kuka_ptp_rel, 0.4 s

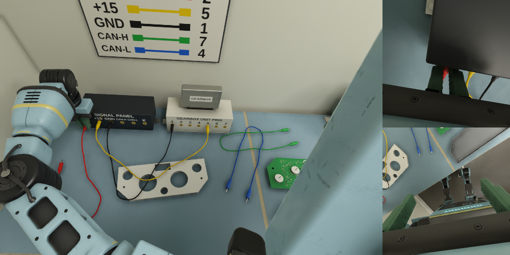R joints 165 2 -76 71 -50 115 -97, 364 28 439, 0 0 -100, 0 -100 0, 110. L joints 104 80 -69 56 86 -92 -5, 422 732 51, 0 0 -100, 34 -94 1, 11. Torso joints 353. Base. Camera 118 225 662, 58 18 -79, 36 -93 5

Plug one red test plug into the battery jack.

R: PTP_REL {A1 -0.07, A2 -0.32, A3 -0.13, A4 -0.58, A5 -0.18, A6 0.12, A7 -0.33}
L: PTP_REL {A1 3.23, A2 -5.06, A3 -1.13, A4 -8.43, A5 -2.27, A6 -0.61, A7 -3.53}
L: GRIP(0.0)
SET_base({forward -0.2, left -0.2, turn_left 0.04})
